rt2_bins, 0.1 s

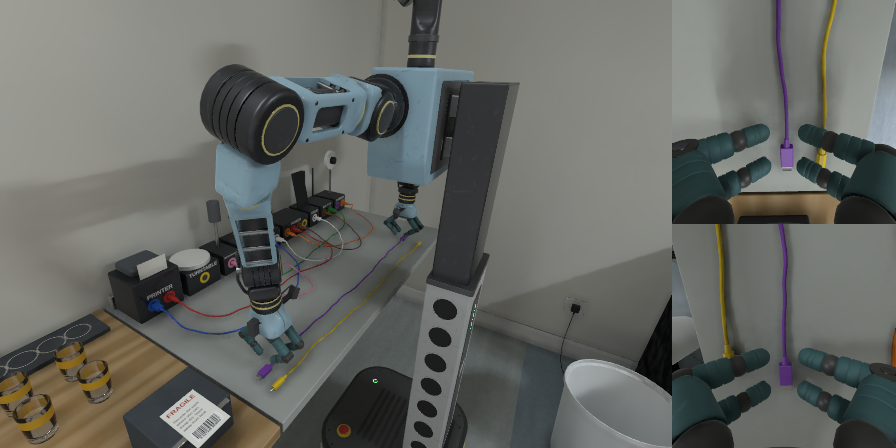R 152 -295 21, 0 7 -100, 100 -4 -1, 24, tips 19 -20 109, 19 20 109, -19 20 109, -19 -21 109. L 160 409 21, 0 -7 -100, -100 4 0, 24, tips 19 20 109, 19 -20 109, -19 -20 109, -19 20 109. Base. Camera -232 823 566, 47 -79 -40, -85 -52 2

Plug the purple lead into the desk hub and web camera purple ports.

0 128 128 128 128 128 128 201 128 128 128 128 128 128 128 128 128 128 128 128 128 128 128 128 128 128 201 128 128 128 128 128 128 128 128 128 128 128 128 128 128 128
